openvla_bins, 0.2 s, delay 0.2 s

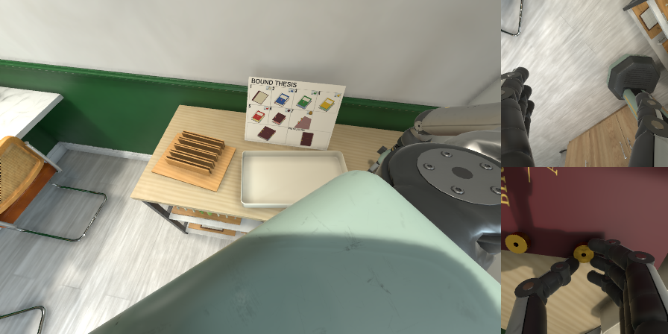R 550 26 831, -1 52 85, -77 54 -34, 12, tips 0 -16 144, 23 14 146, 0 14 147, -23 9 145. L -669 294 314, 0 53 85, 85 -44 27, 126, tips 0 76 145, 23 -74 147, 0 -74 147, -23 -74 147. Base. Head -32 58. Camera 1553, 0 -52 -85

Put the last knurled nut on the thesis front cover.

131 128 128 128 173 201 0 128 128 128 128 128 128 128 128 128 128 128 128 128 128 128 128 128 128 255 128 128 128 128 128 128 128 128 128 128 128 128 128 128 128 128 128
